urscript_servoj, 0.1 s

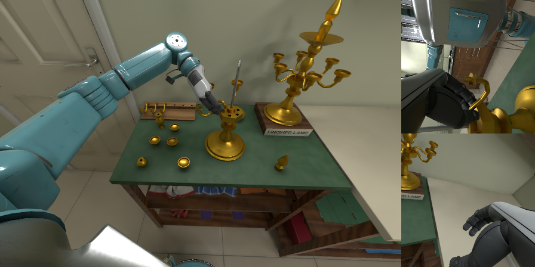R joints 126 76 -83 127 80 -95 75, 455 -332 295, 5 12 -99, 91 -41 0, 52, tips 15 13 124, 24 80 125, 6 80 125. L joints 87 38 -62 68 130 -92 -122, 552 153 197, 26 -58 -77, 81 56 -15, 3, tips 14 -37 124, 24 -55 126, 5 -56 126. Torso joints 235. Base. Camera 171 34 490, 63 30 -72, 43 -90 0
servoj([2.1970, 1.3229, -1.4524, 2.2216, 1.3880, -1.6539, 1.3121]) # right
rq_move(116) # right
set_thumb([0.015, 0.013, 0.124]) # right
set_index([0.024, 0.080, 0.125]) # right
set_middle([0.006, 0.080, 0.125]) # right
servoj([1.5189, 0.6697, -1.0830, 1.1938, 2.2734, -1.6052, -2.1349]) # left
rq_move(246) # left
set_thumb([0.014, -0.037, 0.124]) # left
set_index([0.024, -0.055, 0.126]) # left
set_middle([0.005, -0.056, 0.126]) # left
set_torso([0.235])
set_base([0.000, 0.000, 0.0000])

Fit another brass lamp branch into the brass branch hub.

set_index([0.024, 0.081, 0.125]) # right
servoj([1.5196, 0.6688, -1.0836, 1.1918, 2.2726, -1.6055, -2.1349]) # left
rq_move(240) # left
set_thumb([0.014, -0.035, 0.124]) # left
set_middle([0.005, -0.058, 0.126]) # left
